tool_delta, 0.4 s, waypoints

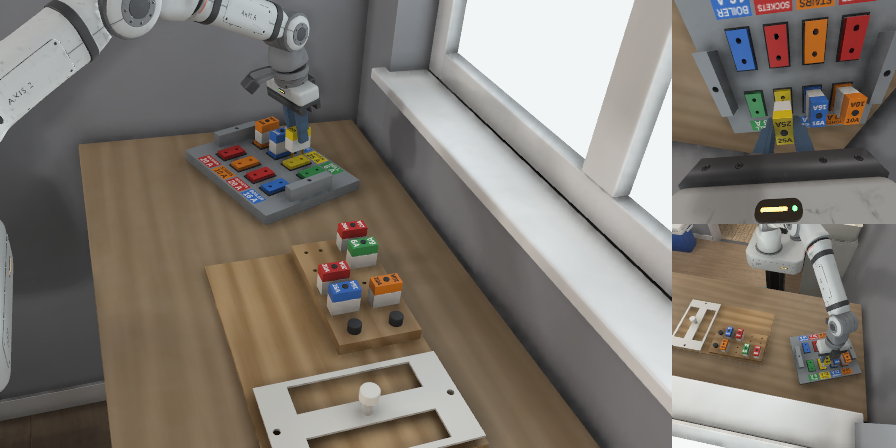R -26 681 1289, 14 98 11, -63 1 77, 23. Camera 776, 4 57 82, 100 -7 0

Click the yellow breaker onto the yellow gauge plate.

R502500505499499499477
